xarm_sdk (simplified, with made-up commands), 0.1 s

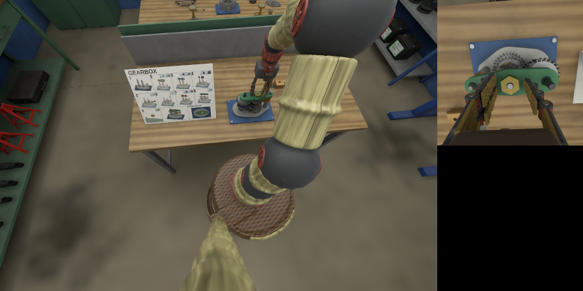R 417 -285 166, 0 1 -100, 40 92 1, 50. Camera 24 162 841, 32 -17 -93, -47 -88 0
arm.set_servo_cartesian([417.2, -284.6, 165.8, 179.7, 0.0, 156.3])
arm.set_gripper_position(321)

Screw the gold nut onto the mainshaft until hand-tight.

arm.set_servo_cartesian([417.5, -285.3, 181.0, 179.7, 0.0, 156.3])
